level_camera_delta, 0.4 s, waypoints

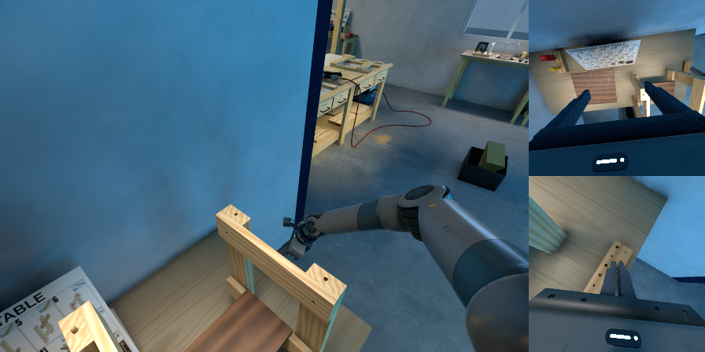R 56 848 602, -47 87 18, 35 -1 94, 6. L -507 199 185, 0 100 0, 66 0 75, 128. Base. Head -18 37. Camera 923, 0 61 79, 100 0 0

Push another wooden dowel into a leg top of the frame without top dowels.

R477342463499480500494 L500500500 B500500500 E501500
